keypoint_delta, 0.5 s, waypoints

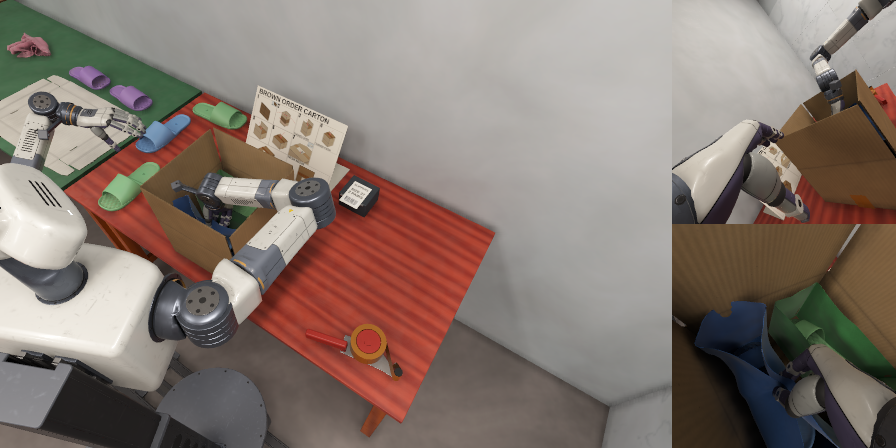R -367 1028 721, -23 90 -38, 2 39 92, 0, tips 19 41 122, 23 54 127, 8 50 126, -13 47 122, -27 49 110. L -610 838 904, 57 82 -1, -82 57 2, 96, tips 15 12 123, 21 -105 125, 4 -107 126, -12 -106 122, -28 -104 102. Base. Camera 1200, 3 81 59, 100 -3 0

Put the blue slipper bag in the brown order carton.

R501555502499498498499498498t500522490i497483493m497493495r500504501l499503501 L500500499t500499500i500499500m500500499r500501500l500500500 B500500500
